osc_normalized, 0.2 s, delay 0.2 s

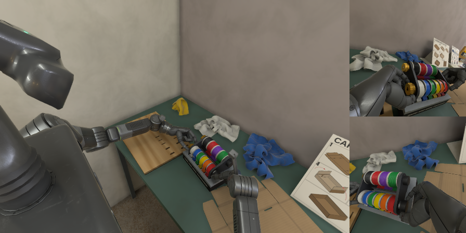R 489 30 76, -14 73 -67, 93 -14 -35, 22, tips 15 20 125, 15 70 125, 7 45 63, -10 42 56, -22 41 51. L 514 229 77, -9 -87 -49, -98 15 -9, 21, tips 15 -23 125, 16 -71 126, 6 -45 62, -10 -43 56, -22 -42 51. Base. Camera 71 -235 741, 48 64 -60, 79 -61 -3

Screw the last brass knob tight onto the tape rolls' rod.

[-0.014, 0.005, 0.005, -0.068, -0.460, -0.001, 0.51, 0.000, 0.000, 0.000, 0.000, 0.006, 0.000, 0.000, -0.006, 0.035, 0.003, 0.000, 0.019, -0.004, -0.004, 0.018, 0.004, 0.001, -0.007, 0.068, 0.462, -0.006, 0.50, 0.000, 0.000, 0.000, 0.000, 0.000, 0.000, 0.000, 0.000, 0.024, 0.000, 0.001, 0.010, 0.000, 0.000, 0.000, 0.000, 0.000, 0.000]
